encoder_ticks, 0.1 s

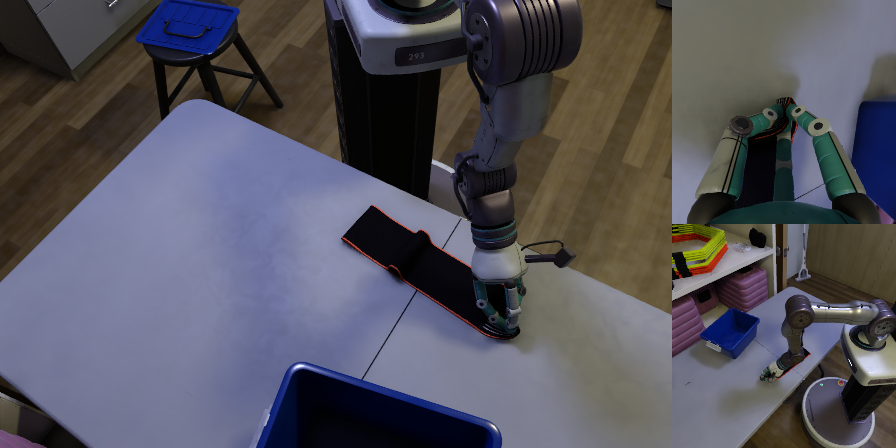R joints -1 74 116 -50 60, 494 6 15, 64 1 -76, 39 -86 32, 0, tips 0 -7 123, 5 3 125, -4 3 124. Torso joints 656. Camera 748 -248 799, -53 6 -85, 24 97 -8
2040,2890,3363,1481,2735,0,0,-7,123,5,3,125,-4,3,124,656

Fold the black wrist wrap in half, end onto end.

2043,2882,3378,1474,2732,21,0,11,114,-16,-9,108,15,-9,108,656
